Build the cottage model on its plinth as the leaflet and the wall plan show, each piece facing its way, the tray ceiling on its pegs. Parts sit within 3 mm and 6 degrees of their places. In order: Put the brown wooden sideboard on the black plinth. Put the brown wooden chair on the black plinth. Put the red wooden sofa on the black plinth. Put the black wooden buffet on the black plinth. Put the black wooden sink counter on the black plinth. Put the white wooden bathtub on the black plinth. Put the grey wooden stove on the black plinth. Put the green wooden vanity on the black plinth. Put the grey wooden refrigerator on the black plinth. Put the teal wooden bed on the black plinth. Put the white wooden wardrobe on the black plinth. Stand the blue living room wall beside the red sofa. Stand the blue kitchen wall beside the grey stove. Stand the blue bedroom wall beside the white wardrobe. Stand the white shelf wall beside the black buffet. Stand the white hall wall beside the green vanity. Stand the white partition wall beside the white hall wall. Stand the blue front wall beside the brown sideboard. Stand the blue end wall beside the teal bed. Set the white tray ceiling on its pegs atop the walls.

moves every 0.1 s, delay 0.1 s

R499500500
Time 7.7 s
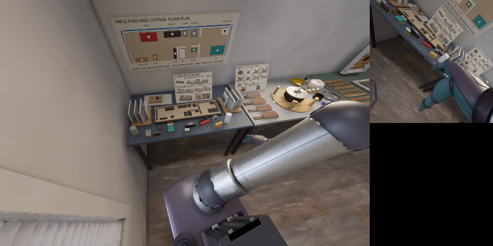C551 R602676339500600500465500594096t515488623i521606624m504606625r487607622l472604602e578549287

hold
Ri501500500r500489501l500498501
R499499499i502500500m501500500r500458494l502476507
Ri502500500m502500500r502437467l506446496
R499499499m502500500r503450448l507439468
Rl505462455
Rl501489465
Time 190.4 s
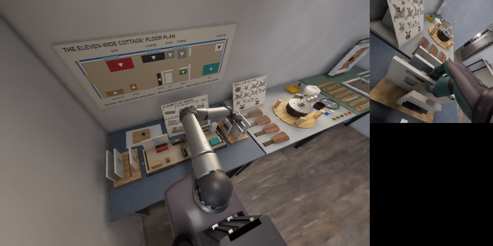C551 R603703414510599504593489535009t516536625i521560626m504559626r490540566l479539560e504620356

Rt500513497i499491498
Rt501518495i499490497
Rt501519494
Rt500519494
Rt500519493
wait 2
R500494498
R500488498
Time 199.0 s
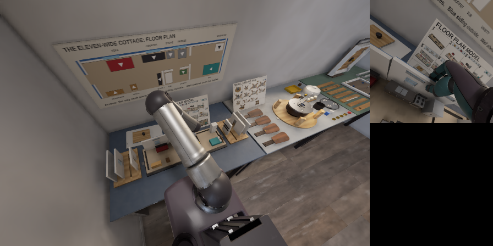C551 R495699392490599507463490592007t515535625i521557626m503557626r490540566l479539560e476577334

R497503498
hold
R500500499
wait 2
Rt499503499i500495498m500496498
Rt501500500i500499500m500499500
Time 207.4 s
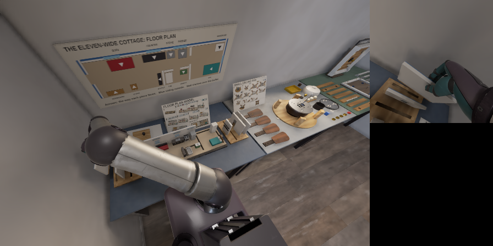C551 R376662329500600500406500465006t515535626i520556627m503555625r490540566l479539560e455565287

R570475535499513499500e531464504
R575485537499517499500e530468505
R577492538499521499500e529472505
R578495539499522499500e528476507
R579496538499522499500e526479508
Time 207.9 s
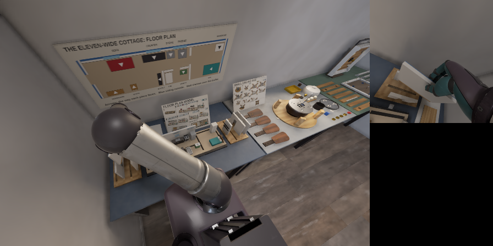C551 R399654342500600499402500481006t515535626i520557627m503555625r490540566l479539560e465554289

R579496539499522499500e525482509
R579497539499523499500e523485510
R578497538499523499500e522488512
R578496539499523499500e520490513
R578496539499523500500e518493515
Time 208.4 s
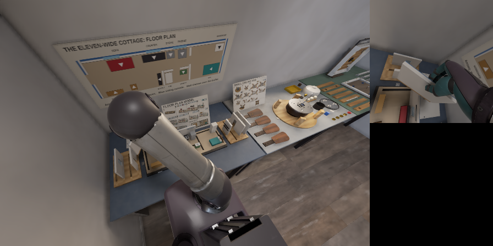C551 R433653358500600497401500515006t515535626i520557627m503555625r490540566l479539560e477545293

R579496539499522500500e516495517
R579497539499522500500e515498519
R579496539499522500500e514500521
R578497538499523500500e513502524
R578496538499523500500e512504526
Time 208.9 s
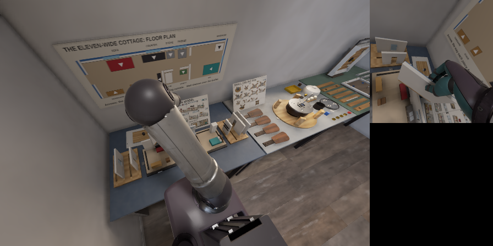C551 R460652372499600496409501541006t515535626i520557627m503555625r490540566l479539560e482544299

R579496539499523500500e511506529
R579496539499523500500e512509531
R579496539499523500500e513511533
R579497539499523500500e514513535
R578496539499522500500e515515536
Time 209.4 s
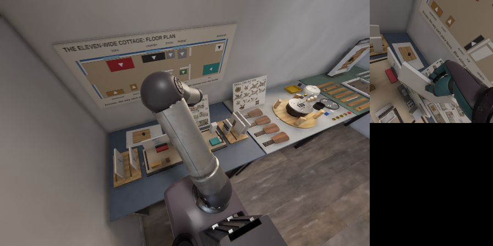C551 R493651389497600495428501570006t515535626i520557627m503555625r490540566l479539560e487548313

R578497538499522500500e517517538
R579497538499522500500e519519538
R578499538499522501500e522522539
R577503538500521501500e525525541
R573512536500516500500e529530543
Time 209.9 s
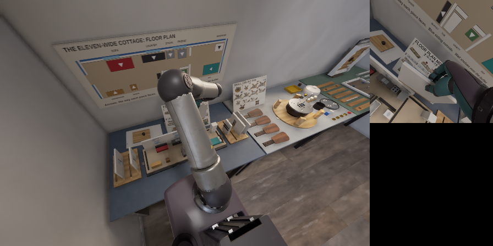C551 R520651403495600494450503586006t515535626i520557627m503555625r490540566l479539560e493553325

R566523532e532534544
R551540524e531538541
R536554516501502500500e526539537
R520567508e520541532
R509573503e515542529
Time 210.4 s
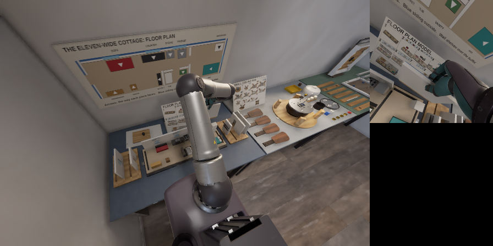C551 R545664415494600494462503593006t515535626i520557627m503555625r490540566l479539560e506570344

R503571500e511541524
R500562499
R500546498
R500531498
R500517499
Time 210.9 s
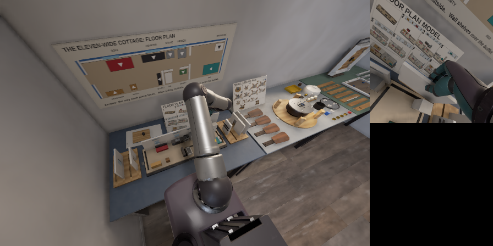C551 R547688416494600495463502593006t516535626i520557627m503555625r490540566l479539560e510582351

R499508499500500500500
hold
hold
hold
hold
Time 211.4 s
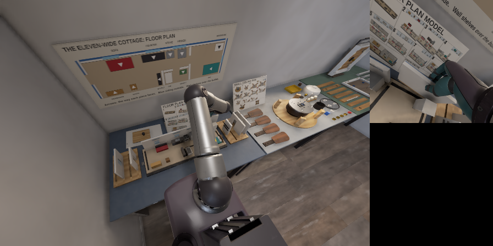C551 R546692416494600495463502593006t516535626i520557627m503555625r490540566l479539560e511584352

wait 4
R498500494500498501500
R497502491500496502500
R497504488500494504500
R497505487500493504500
R498505488499494504500
R497504490499495503500
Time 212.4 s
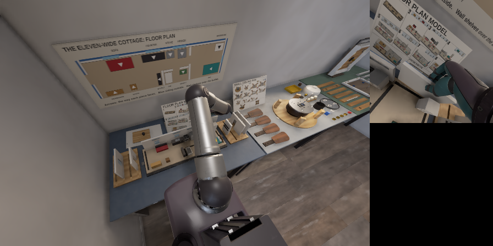C551 R545693413491599494458501591006t516535626i520557627m503555625r490540566l479539560e512584352

hold
R499501496
hold
hold
hold
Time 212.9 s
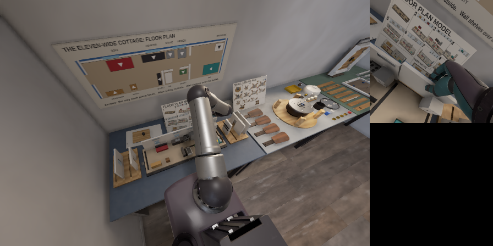C551 R544695411489599493454501589006t516535626i520557627m503555625r490540566l479539560e514585352

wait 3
R500499499
R500501499
R500502500
R500504500
R500504500
R500505499
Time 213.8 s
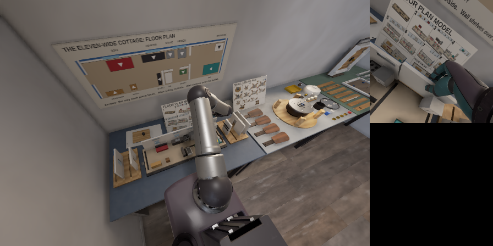C551 R544696411489599493454501589006t516535626i520557627m503555625r490540566l479539560e514586353

hold
hold
hold
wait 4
R502499500
R504499500500499501500
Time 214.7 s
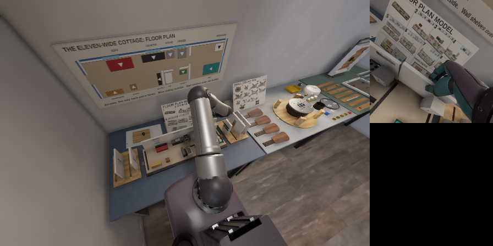C551 R544697411489599493454501589006t516535626i520557627m503555625r490540566l479539560e514586353

R504500500500499500500
R501501499
R498502498501500498500
R496503497501500497500e490502500
R495504497502500496500
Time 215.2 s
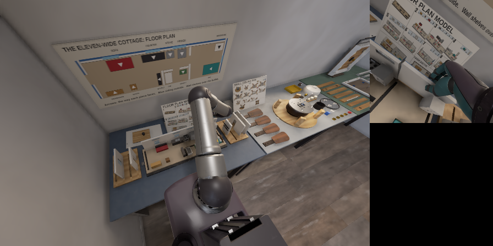C551 R545698411489599493453501588006t516535626i520557627m503555625r490540566l479539560e515587353

R494505496501500496500
R495505497
R496503497
R498502498
hold
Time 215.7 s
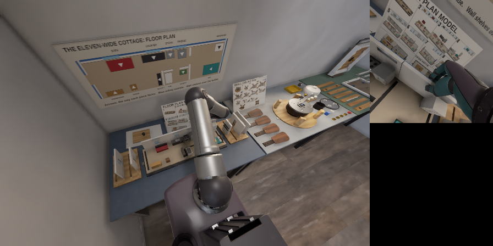C551 R543700410493600494453502588006t516535626i520557627m503555625r490540566l479539560e511588353

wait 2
Rt498503499i500495498m501499499
Rt501500500i500499500m500499500
R500499498t500498500i499502500m499502500
R500498498t500497499i499504500m499504500
Rt499492499i499509499m500511500
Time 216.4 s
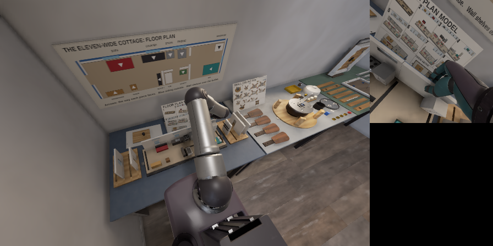C551 R543700410493600494453502588011t516531626i520559627m503557625r490540566l479539560e511588353

Rt499493498i502509499m502511500
Rt500497499i503506499m502505500
R500496498t500501500i503501500m502501501
R500487498t500502500i502499500m502499501
R500475498
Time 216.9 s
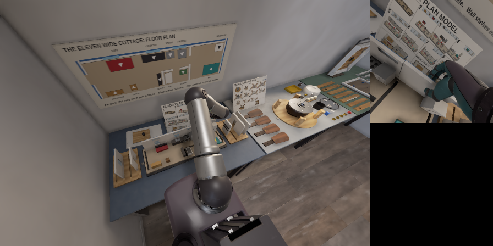C551 R543700410493600494453502588025t515526625i522566626m505566625r490540566l479539560e511588353

R501463499m501500500
R501457499t500501500e493473487
R501459499e493477488
R500466499
R499478499
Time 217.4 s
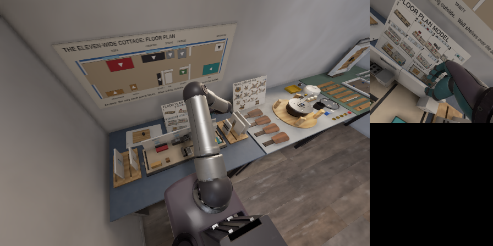C551 R543685410493600494453502588023t515528625i523566626m506566626r490540566l479539560e509577349

hold
hold
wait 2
R501499499
R502499501501501500500
R505500505502504499500
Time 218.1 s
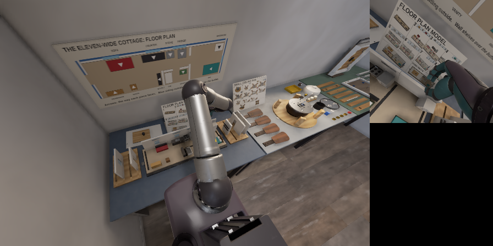C551 R543682410493600494453502588022t515528625i523566626m506566626r490540566l479539560e509576348

R511500511504509498500e505499501
R518501518505515497500e510498501
R525500524507520497500e514496500
R533499528508526496500e517495500
R540497529509532496500e519494499
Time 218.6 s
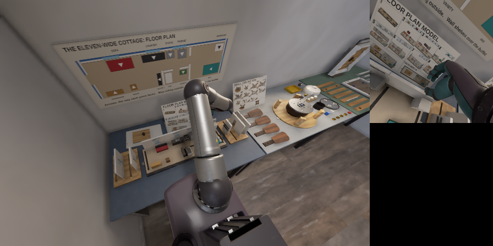C551 R549682417496600501469498595022t515528625i523566626m506566626r490540566l479539560e512575348

R548496526509537496500e522493499
R553496521508542497500e524493498
R557495514507545498500e525492498
R558496505505548499500e525492497
R556496495503549501500e525492496
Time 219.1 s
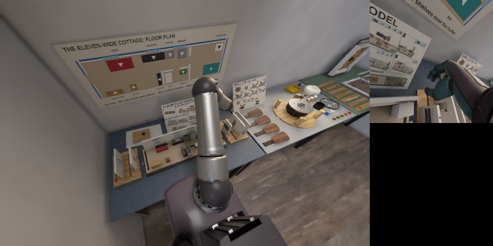C551 R569681427503599512520488597022t515528625i523566626m506566626r490540566l479539560e522572347

R551499486500548502500
R544500478498546504500
R536501473497543505500
R527501470496540505500e518494495
R519501469495535505500e515495495
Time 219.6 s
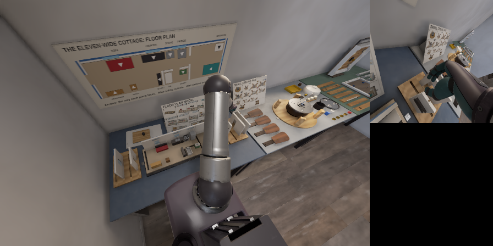C551 R586681422506599509570490571022t515528625i523566626m506566626r490540566l479539560e530569345

R512501472494529505500e512496496
R507501476495522505500e511497496
R503501482496515504500e509498497
R501500489498509502500
R500500494
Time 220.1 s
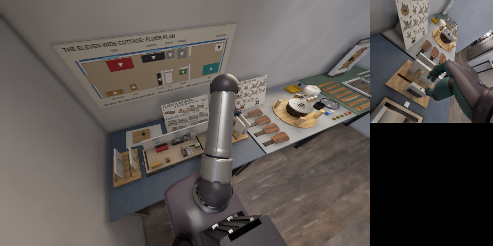C551 R591682411501600501592499539022t515528625i523566626m506566626r490540566l479539560e535567343

hold
hold
hold
R500510498499500501500
R500520498
R500528498
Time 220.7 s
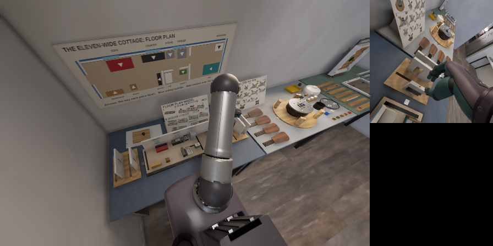C551 R591682410500600500593500535022t515528625i523566626m506566626r490540566l479539560e535567343

R500527499
R500519499
hold
hold
hold
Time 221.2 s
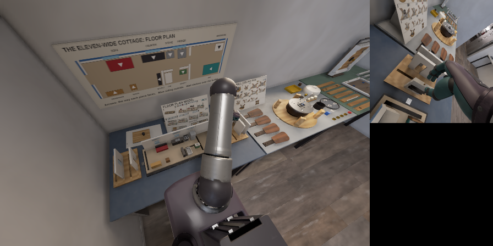C551 R591692410500600499594501535022t515528625i523566626m506566626r490540566l479539560e536574347

hold
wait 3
R499507499
R500514499
R500522499501500499500
R500526499e491522512
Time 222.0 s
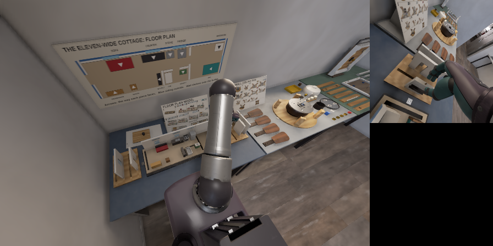C551 R591694410500600499593501536022t515528625i523566626m506566626r490540566l479539560e536575348

R499524499e491521511
R499520499e494518509
R500512499e497512506
R500506499e499507503
Re499503501
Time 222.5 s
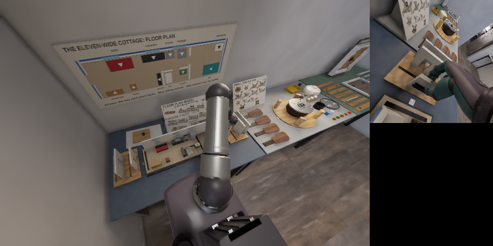C551 R592703410500600500593500536022t515528625i523566626m506566626r490540566l479539560e534582351

hold
hold
hold
Rt501511500i498494500m498491500
hold
Ri499493500m498491499
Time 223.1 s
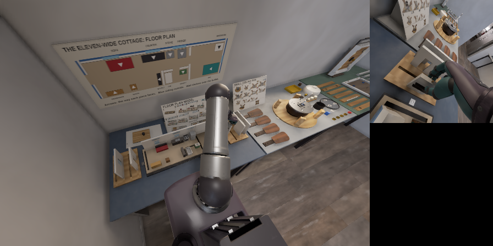C551 R591703410500600500593500535010t516535625i522561626m505560626r490540566l479539560e533583352

Rt500506499i499492499m500490497
Rt500509498i499492499m500488495
Rt500513496i499490497m500487493
Rt500516495i500490497m501487493
Rt500518494m502487493
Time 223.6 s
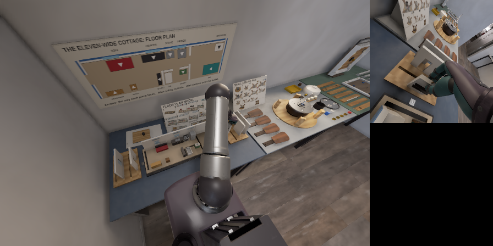C551 R591703410500600500593500536007t515534626i521556626m503555625r490540566l479539560e533583352

Rt500520493m502487492
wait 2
R500495499
R500489498
R500479498
R499469496
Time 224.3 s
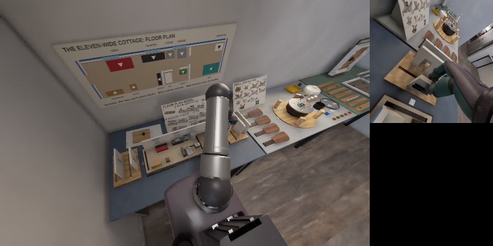C551 R591701410500600500593500536007t515533626i522555626m505555624r490540566l479539560e534581351

R495456488e497463482
R489448478499500500500e491453475
R479447463e480447469
R471453450498500500500e472447465
R462463441e463452464
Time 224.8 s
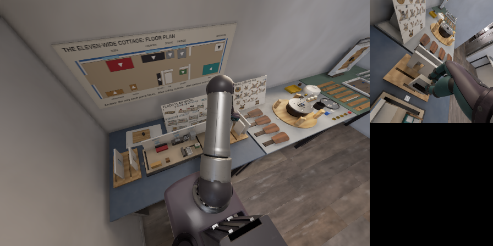C551 R588684403501600500593500535006t516533626i522555626m505554624r490540566l479539560e528563341

R457472437497500500500e457459464
R450481437
R445487439
R440491443498500500500
R436492447497499500500e456479462
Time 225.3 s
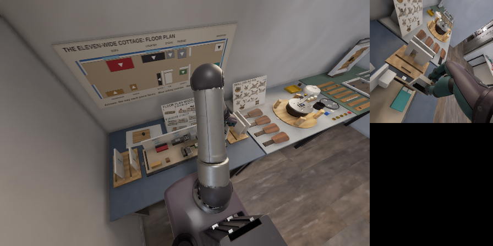C551 R572675382501600498593500536006t516533626i522555626m505554624r490540566l479539560e514552330

R432492454e461481460
R429492460497499500500e468482459
R425493467e475484461
R423493474497500500500e481487465
R420493482e484490471
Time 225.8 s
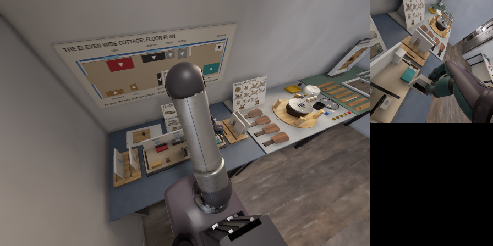C551 R545672365501600495593501536006t516533626i522555626m505554624r490540566l479539560e499544315

R419493488497500500500e485494477
R420494494e484499484
R423496498e483503491
R433503502498500501500e480509500
R446512503498500501500
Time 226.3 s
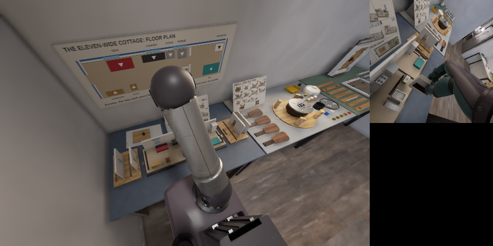C551 R511669361502600493593501536006t516533626i522555626m505554624r490540566l479539560e490542306

R465524503
R481532501
R492531500
R498525499
R500515499
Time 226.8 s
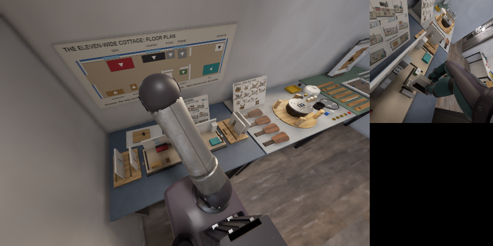C551 R500678362501600491593502536006t516533626i522555626m505554624r490540566l479539560e483549311

hold
hold
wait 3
R502499500
R503499500
hold
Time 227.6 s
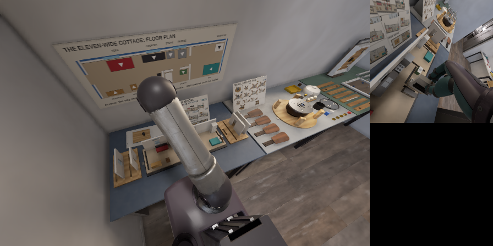C551 R499682362501600491593503536006t516533626i522555626m505554624r490540566l479539560e481551313

hold
hold
hold
R502505500500498501500
R503512500500497503500
R504519500500497504500
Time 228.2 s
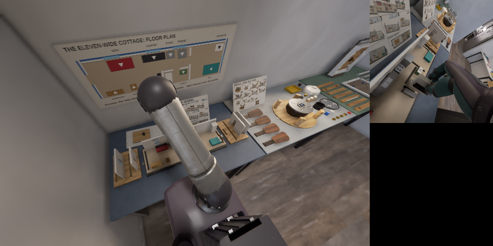C551 R500683362500600491593503537006t516533626i522555626m505554624r490540566l479539560e481551313

R504523500500497504500e490515510
R503525500
R502525500
R501521499
R501516499
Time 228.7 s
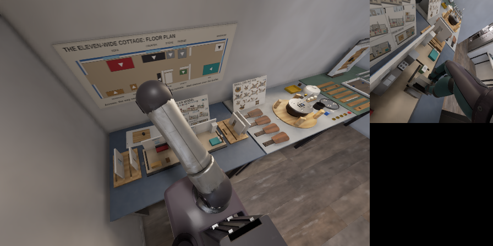C551 R500692362497600491591506540006t516533626i522555626m505554624r490540566l479539560e478557317

R501509499
hold
hold
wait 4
R502500501
R502501501
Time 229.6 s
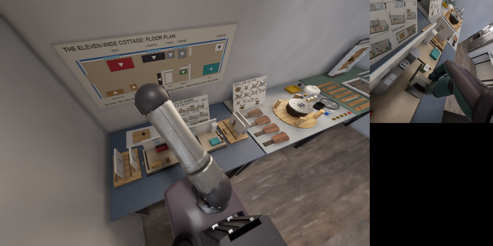C551 R500695362497600491591506540006t516533626i522555626m505554624r490540566l479539560e476560319

hold
R501501501
R501501500
R501503500
R501504500
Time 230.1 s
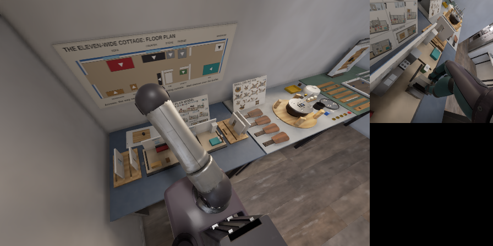C551 R500696362497600491591506540006t516533626i522555626m505554624r490540566l479539560e475561320

R501505500
R501504500
Re502502504
hold
hold
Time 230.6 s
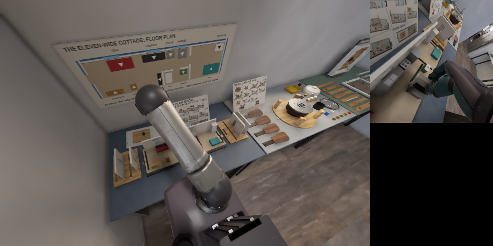C551 R500698363497600491591506540006t516533626i522555626m505554624r490540566l479539560e475562321

hold
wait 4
R501499501501500501500
R501499502
R501500500502500502500
R502501498504500502500
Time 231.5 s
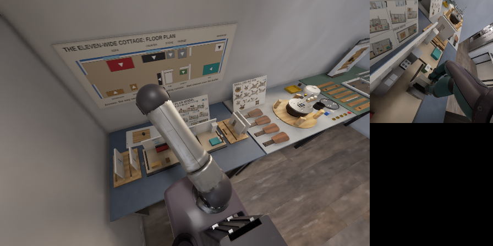C551 R500698363497600491591507540006t516533626i522555626m505554624r490540566l479539560e475562321

R503503494505500502500
R504504492506500502500
R505504489507500502500
R505504489506500502500
R505504491505500502500
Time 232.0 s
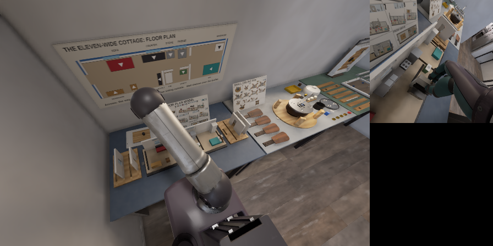C551 R501699361494600498591506541006t516533626i522555626m505554624r490540566l479539560e471564318

R504503494
hold
hold
hold
hold
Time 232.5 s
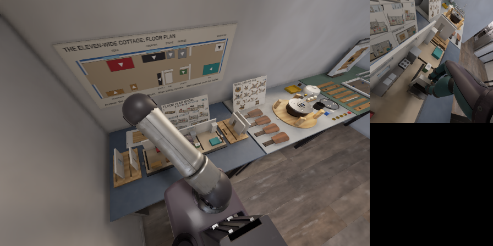C551 R501700359492600502591506541006t516533626i522555626m505554624r490540566l479539560e466566314

Rt498504499i500496499m500499500
R501499499t499500500i500499500m500499500
R500499499t500498500i500502500m500502500
R500498499t500497500i500505500m500504500
R500498499t500493499i500513500m500511500
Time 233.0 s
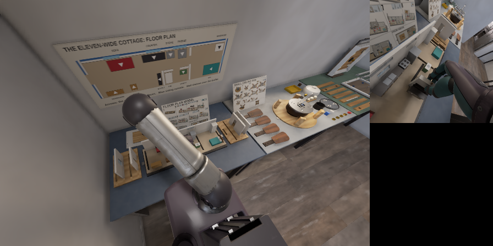C551 R501700359492600502591506541012t515530626i522557626m505556624r490540566l479539560e466566314

R500498499t500495499i501509500m501510501
Rt500498499m501506501
R500497499t500502499i501500499m501501501
R500492499
R500484499500499500500m501500500
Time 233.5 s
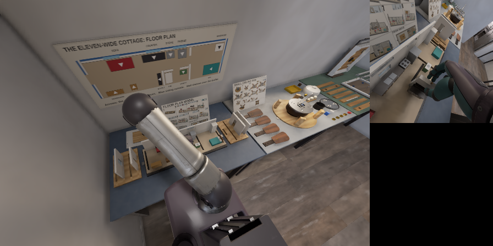C551 R501699359492600502591506541023t515527625i523566625m506565625r490540566l479539560e467565314

R498471499500495500500
R493460498500489500500e522463477
R483458496500480500500e518463467
R474464493500472499500e510470462
R465475492500465499500e499481460
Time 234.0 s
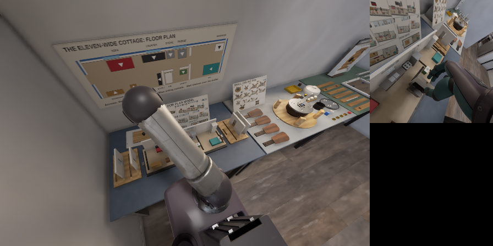C551 R497687359492600501585506553023t515528624i523566625m507565625r490540566l479539560e472555308

R460485491500462499500e489492460
R458492491500461499500e479502457
R457497490500460499500
R458501489500460499500
R458502489500460499500e436558415
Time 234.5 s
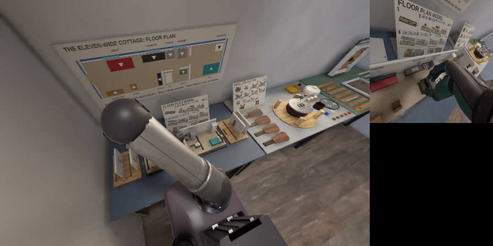C551 R480683355495600497543505590023t515528624i523566625m507565625r490540566l479539560e464554287

R457500489501461499500e440570413
R455498490501460500500e457563429
R455497491502460501500e471553447
R455499491502459501500
R456500491502459501500
